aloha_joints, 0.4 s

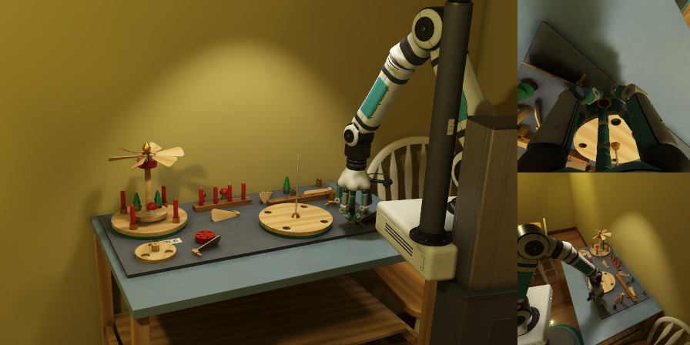R joints -21 24 125 0 32 -69, 455 156 65, 0 0 -100, 0 100 0, 17, tips 0 -15 146, 15 -5 146, 11 13 147, -10 13 147, -15 -5 146. Torso joints 647. Base. Camera -1119 811 772, 92 -21 -33, -22 -98 2
[-0.374, 0.415, 2.174, 0.004, 0.552, -1.203, 0.10, 0.000, -0.015, 0.146, 0.015, -0.005, 0.146, 0.011, 0.013, 0.147, -0.010, 0.013, 0.147, -0.015, -0.005, 0.146, 0.647, 0.000, 0.000, 0.000]

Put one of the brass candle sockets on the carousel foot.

[-0.411, 0.431, 2.122, 0.002, 0.598, -1.146, 0.01, 0.000, -0.004, 0.140, 0.002, 0.000, 0.138, 0.000, -0.001, 0.137, 0.001, 0.000, 0.137, -0.003, 0.000, 0.139, 0.647, 0.000, 0.000, 0.000]
